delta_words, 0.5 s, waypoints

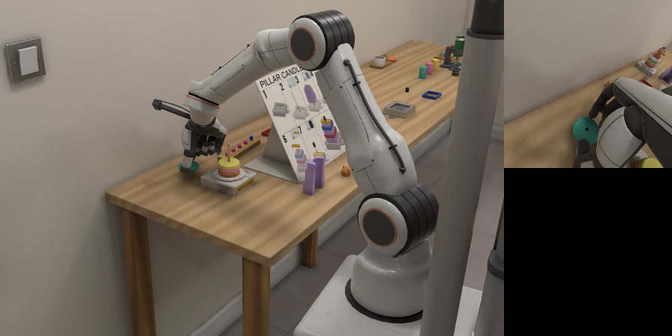R -174 717 1519, -23 97 4, 16 0 99, 29, tips 23 31 158, 23 101 157, 9 62 97, -14 58 87, -30 57 78. Base. Camera 744, 0 43 90, 100 0 0

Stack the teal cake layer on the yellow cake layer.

R right 44 up 87 near 25 cw 5 close 15t501510495i501492497m500501494r499502495l500502497 B500500500
